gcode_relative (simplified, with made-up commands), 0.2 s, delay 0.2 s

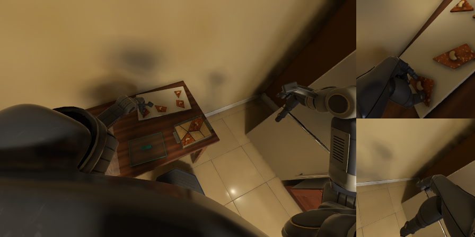R 491 -259 416, 8 -1 -100, 99 -6 8, 96, tips 15 -12 123, 21 106 124, 4 106 125, -13 107 122, -28 104 102. L 427 384 155, 0 0 -100, -93 -37 1, 19, tips 15 -23 124, 16 -70 125, 6 -43 74, -10 -40 66, -21 -39 59. Base. Head 20 60. Camera 96 23 799, 47 17 -87, 34 -94 0

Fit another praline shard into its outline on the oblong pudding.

T2 G91 G1 X0.1 Y-0.3 Z-0.5 A0.0 B0.0 C0.0 S15.6
T2 M100 (thumb) -0.1 -3.2 0.0
T2 M100 (index) 0.1 4.1 0.8
